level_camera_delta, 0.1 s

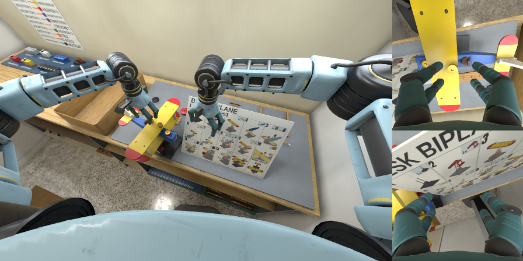R 36 438 313, 0 100 0, 76 0 -65, 88, tips 18 -52 131, 19 52 131, -19 52 131, -19 -52 131. L -212 460 369, 0 100 0, -86 0 50, 52, tips 19 34 131, 19 -34 131, -19 -35 131, -19 34 131. Base. Head 5 57. Camera 692, 0 84 54, 100 0 0

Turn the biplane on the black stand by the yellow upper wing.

R500500500500500500499t500500500i500499500m500500500r500500500 L507500497500498500530t500519500i500481500m500482500r500519500 B500500500
